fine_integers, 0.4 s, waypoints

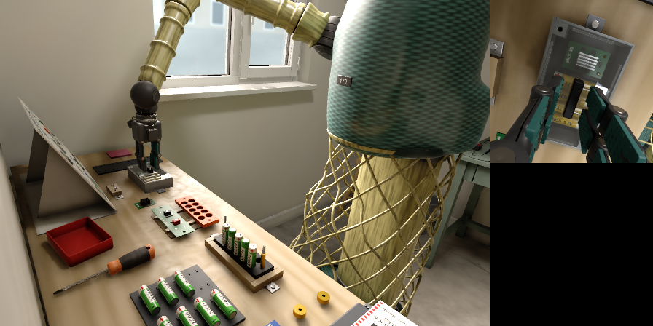R 740 -276 69, 1 0 -100, -97 -26 -1, 30. Base. Camera 872 729 484, -41 -83 -38, -91 42 6
73982,-27582,6898,-24826,19085,-140,3035,0,0,0

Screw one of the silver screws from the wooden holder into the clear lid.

77121,-26701,8851,-29056,11761,-179,3035,-1,0,2
